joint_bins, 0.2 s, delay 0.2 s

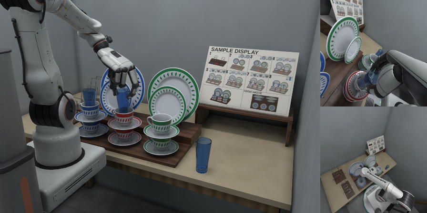R joints -14 -17 131 -65 95 87, 396 -53 1005, 1 0 -100, -1 -100 0, 49, tips 21 30 177, 33 100 178, 9 101 178, -14 61 80, -31 59 73. Torso joints 454. Base. Camera -562 -669 1367, 85 39 -35, 42 -91 1

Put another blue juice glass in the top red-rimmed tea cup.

128 130 131 129 123 133 66 128 120 130 129 132 129 128 132 130 128 128 128 128 128 128 128 128 128 128
